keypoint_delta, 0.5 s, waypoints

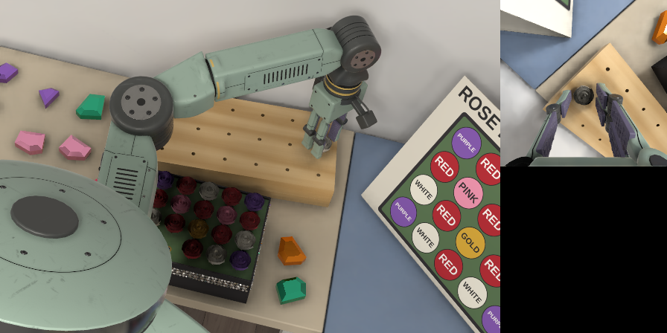R 294 1172 962, 0 100 0, -78 0 -63, 42. Base. Camera 1261, 11 79 60, 99 -13 0

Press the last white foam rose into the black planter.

R500509500486501487515501511 B500500500
